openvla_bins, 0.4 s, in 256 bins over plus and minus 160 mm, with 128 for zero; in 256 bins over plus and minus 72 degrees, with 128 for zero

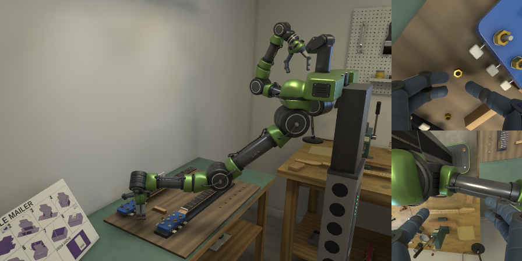R 554 -334 1669, 11 98 14, -81 1 58, 90, tips 0 -54 146, 12 53 147, -12 53 147. L -254 403 1453, -1 94 34, -12 -34 93, 23, tips 0 21 130, 12 -20 131, -12 -20 131. Base. Camera 1672, 1 -96 -27

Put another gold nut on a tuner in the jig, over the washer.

128 128 128 128 128 128 182 128 128 128 128 128 128 128 128 128 128 129 128 128 128 128 47 128 128 128 128 128 128 128 128 128 128 128 128
